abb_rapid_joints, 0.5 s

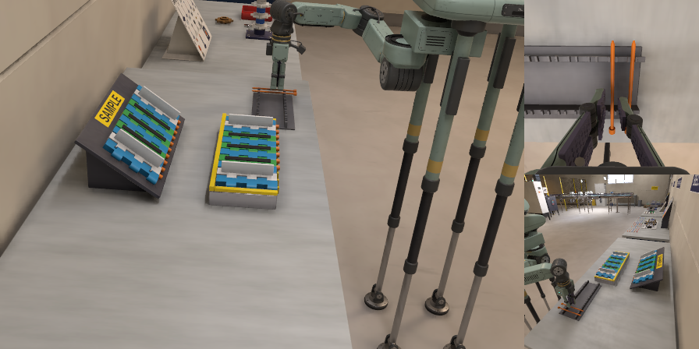R joints 86 100 -76 118 -75 97 -145, 598 -178 64, 0 0 -100, -2 -100 0, 18. Torso joints 618. Base. Camera 717 1834 769, -4 -88 -47, -100 1 7
MoveAbsJ [86.1,99.8,-76.4,118.1,-74.8,97.1,-144.7], vmax, fine, tool0;
g_MoveTo 18.0;
Set_torso [617.7];
Set_base [0.0,0.0,0.0];

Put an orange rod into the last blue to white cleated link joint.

MoveAbsJ [86.3,97.6,-79.8,119.7,-78.4,94.9,-144.4], vmax, fine, tool0;
Set_base [0.0,0.2,0.0];
